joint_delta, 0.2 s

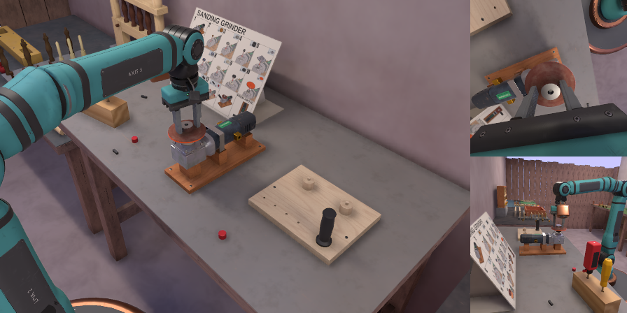R joints -48 -8 106 0 82 -65, 402 380 179, 0 0 -100, -92 -39 1, 44. Base. Camera 341 -538 810, 16 76 -63, 98 -20 0

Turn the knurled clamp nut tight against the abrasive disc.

R491507496500496508500 B500500500
